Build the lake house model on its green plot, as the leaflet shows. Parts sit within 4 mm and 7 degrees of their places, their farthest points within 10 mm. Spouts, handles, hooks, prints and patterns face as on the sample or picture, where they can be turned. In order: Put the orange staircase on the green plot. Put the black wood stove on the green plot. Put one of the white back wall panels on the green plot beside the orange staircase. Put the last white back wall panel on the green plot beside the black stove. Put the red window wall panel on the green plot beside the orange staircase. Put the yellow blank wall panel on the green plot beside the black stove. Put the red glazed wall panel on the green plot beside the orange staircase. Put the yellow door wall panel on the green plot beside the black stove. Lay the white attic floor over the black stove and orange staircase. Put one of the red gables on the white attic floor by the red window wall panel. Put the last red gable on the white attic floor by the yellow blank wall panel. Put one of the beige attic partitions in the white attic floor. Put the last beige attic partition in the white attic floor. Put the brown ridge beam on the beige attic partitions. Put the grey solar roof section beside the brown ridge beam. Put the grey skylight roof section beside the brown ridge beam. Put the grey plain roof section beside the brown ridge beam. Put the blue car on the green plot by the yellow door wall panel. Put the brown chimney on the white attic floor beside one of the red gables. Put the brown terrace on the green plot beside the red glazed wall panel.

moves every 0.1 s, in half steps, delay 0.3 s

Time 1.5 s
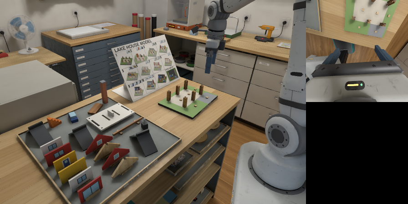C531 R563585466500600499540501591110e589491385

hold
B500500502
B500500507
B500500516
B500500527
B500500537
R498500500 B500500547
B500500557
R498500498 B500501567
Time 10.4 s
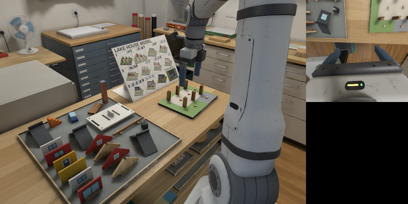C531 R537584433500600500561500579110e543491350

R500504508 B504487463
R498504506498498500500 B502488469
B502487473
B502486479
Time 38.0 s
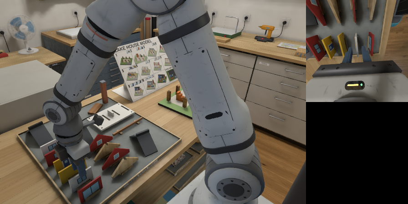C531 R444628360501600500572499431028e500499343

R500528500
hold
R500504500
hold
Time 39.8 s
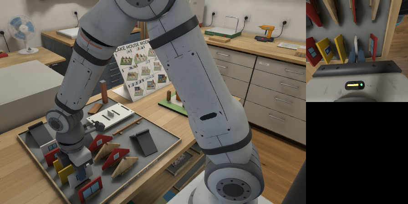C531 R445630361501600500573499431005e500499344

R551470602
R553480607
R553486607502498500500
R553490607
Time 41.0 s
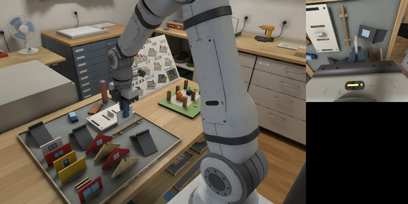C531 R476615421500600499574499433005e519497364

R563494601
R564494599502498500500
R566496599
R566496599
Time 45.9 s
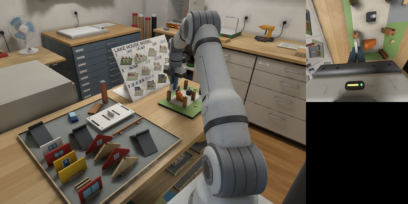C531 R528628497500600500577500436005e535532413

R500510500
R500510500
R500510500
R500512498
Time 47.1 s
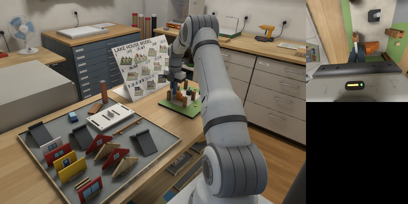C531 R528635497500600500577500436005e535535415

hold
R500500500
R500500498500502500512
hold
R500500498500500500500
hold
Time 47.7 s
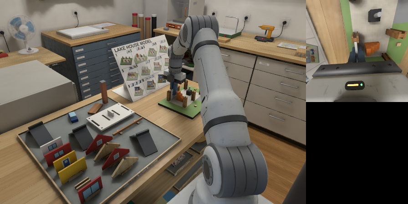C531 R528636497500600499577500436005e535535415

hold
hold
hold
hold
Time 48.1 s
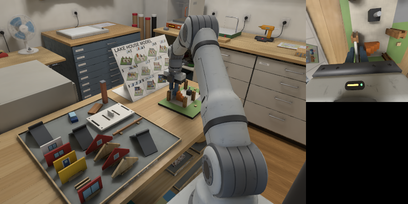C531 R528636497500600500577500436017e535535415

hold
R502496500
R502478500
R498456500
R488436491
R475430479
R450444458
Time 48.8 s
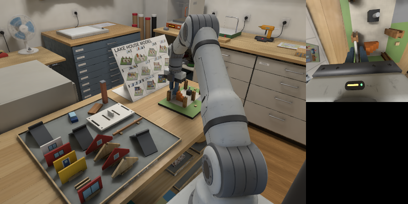C531 R528632497500600500577500436017e535533414

R427468437500502500500
R411488426
R409496424500502500503
R409500426
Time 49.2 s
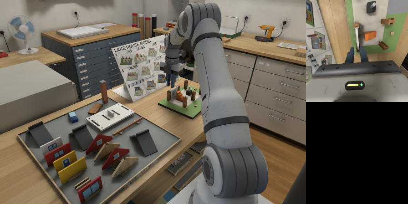C531 R519621490500600500577500436017e531524406

R409500424
R409500424
R409500424498502502500
R409498424
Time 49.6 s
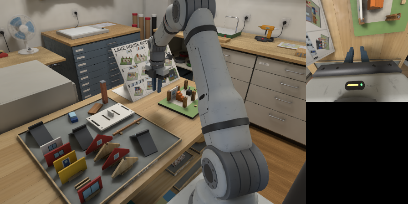C531 R500621474501600500576500435020e523516397

R409498426500502500503
R409500424500502500500
R409500424
R411498424
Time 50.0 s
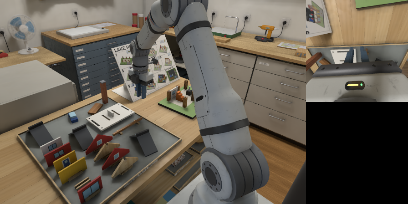C531 R482621459500600500575500434020e515512388

R411498424
R409498424498502502500
R409500424
R409500424
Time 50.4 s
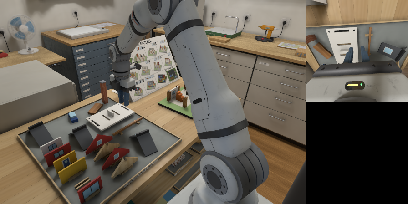C531 R463621443501600500575500434023e507510381

R409500424500502500503
R409498424
R409498424
R409500424
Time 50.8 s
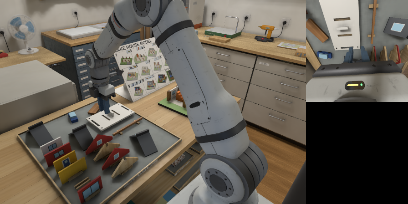C531 R445621428500600500574499433023e499510374

R411500424
R411500424500502502500
R411500426
R415510430498502500500
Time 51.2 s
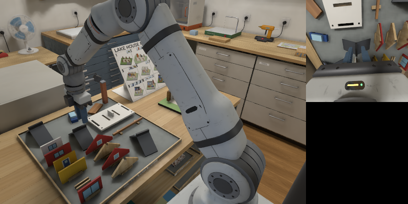C531 R426621413501600500574499432026e490512368

R425522438
R450530458
R475530477
R492518494
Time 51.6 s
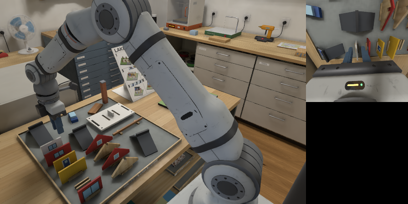C531 R411622400501600500573499431026e483515363

hold
hold
hold
hold
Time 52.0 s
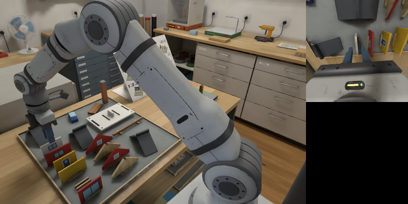C531 R406627396501600499573499431026e477520362

R500512500
R502526498
R502542498
R500546500
R500542500
R500528500
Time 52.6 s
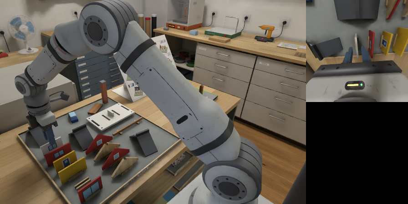C531 R406630396501600499573499431026e476521362

R500514498
hold
R500500500
R502498500500500500474
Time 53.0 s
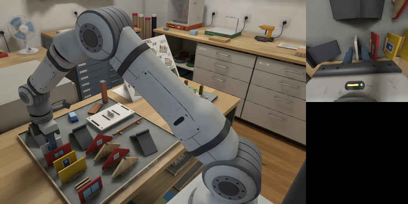C531 R406638396501600499573499431026e474524363

hold
hold
R500500500
hold
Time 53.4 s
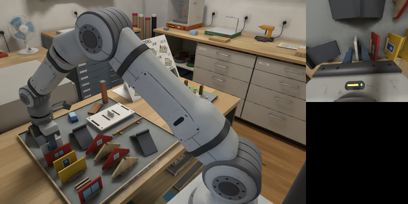C531 R406638396501600499573499431018e474524363

hold
hold
hold
R500480500500500500500
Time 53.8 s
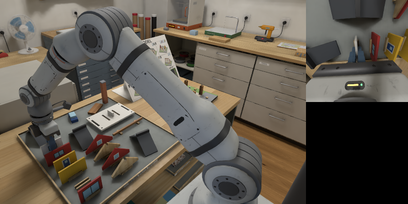C531 R406638396500600499573499431005e474524363

R502456500
R508422506
R519406515
R542414538
R565438559
R581464572500498500500
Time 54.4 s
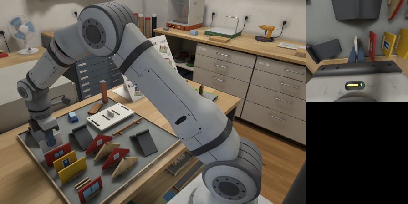C531 R407627396500600499573499431005e479518362

R587480576
R589490578
R588494580
R589498578500498498500
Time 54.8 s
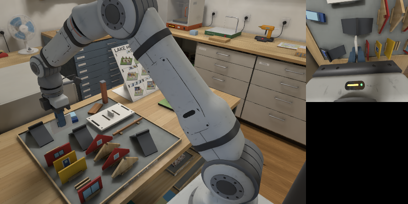C531 R420616408500600499573500432005e490511366

R589498578
R591498578
R591498578
R589498578502498500500
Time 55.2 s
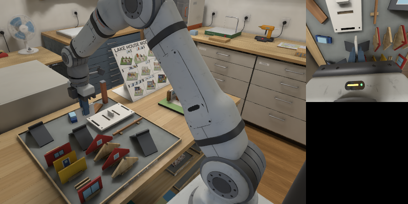C531 R436615422500600499574499432005e497509370

R589498578
R589496578
R589496578
R589498578500498498500
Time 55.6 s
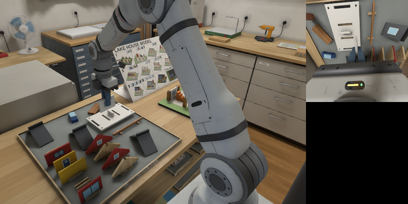C531 R457614440500600499574500433005e507508378

R589498576
R589498578
R591496578
R591498578500498500500
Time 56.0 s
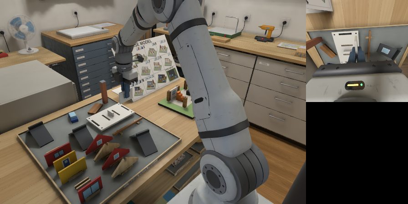C531 R475614456500600499575499434005e514510386

R589498578
R589498576
R589496576
R589496578502498500500
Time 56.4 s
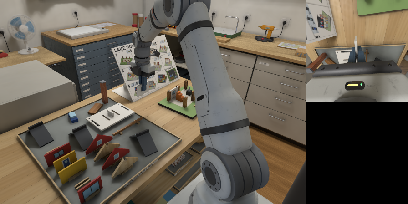C531 R493613471500600498576499435005e521515395

R589498578
R589498578
R589498576
R589498576500498498500
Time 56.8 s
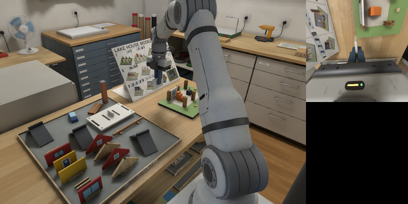C531 R511613487499600499576500435005e529522404

R589502576
R583512572
R571526563
R544532540
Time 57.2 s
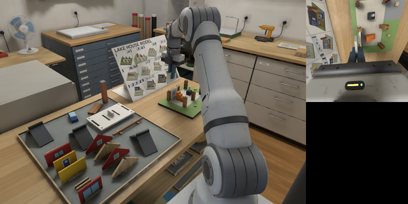C531 R529612503500600499577499436005e537535415

R519532517
R504518504
R502508500
hold
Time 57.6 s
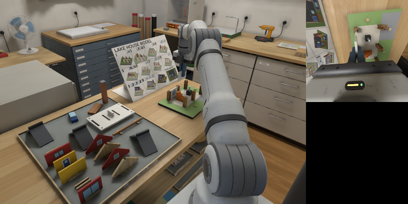C531 R541618514500600498577499436005e542548422

hold
hold
hold
R500502500
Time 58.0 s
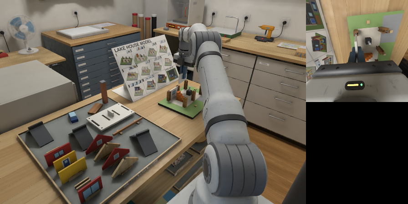C531 R541620514500600499577499436005e542548423

R500506498
R500510498500500502500
R500510498
R500510498
R500506498
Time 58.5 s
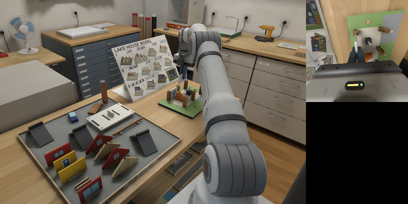C531 R541621514500600499577499436005e542548423

R502502500
R502502502
R500502504
R498502502
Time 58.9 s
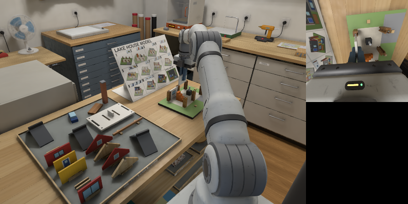C531 R541622514499600499577500436005e542548423

R496502500
R498500496
R500498496
R502500498
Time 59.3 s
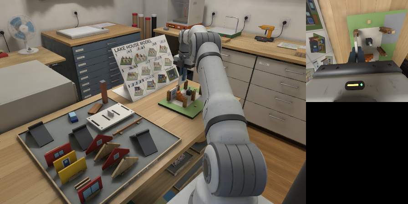C531 R541623514499600499577500436005e542549423

R502502498
R500504500
R500508500
R500510500
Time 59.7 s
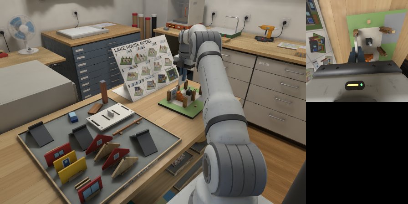C531 R541623514499600499577500436005e542549423

R500510500
R500510500
R500510500
R500510500
